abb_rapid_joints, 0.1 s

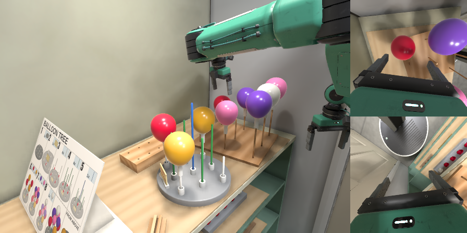R joints -36 -5 -29 137 -21 -105 45, 202 -100 122, 0 0 -100, 50 87 0, 110. L joints 78 6 -90 57 -92 75 -43, 704 -39 237, -2 -18 -98, -100 6 1, 110. Torso joints 883. Base. Camera -136 722 569, 80 -45 -39, -51 -86 -5
T_ROB_R: MoveAbsJ [-35.8,-5.4,-28.6,137.0,-21.2,-105.1,45.4], vmax, fine, tool0;
T_ROB_R: g_MoveTo 110.0;
T_ROB_L: MoveAbsJ [77.6,5.9,-90.0,56.6,-92.2,74.9,-43.3], vmax, fine, tool0;
T_ROB_L: g_MoveTo 110.0;
Set_torso [883.2];
Set_base [0.0,0.0,0.0];

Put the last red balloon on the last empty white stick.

T_ROB_L: MoveAbsJ [76.0,1.9,-89.9,49.5,-92.7,72.4,-43.6], vmax, fine, tool0;
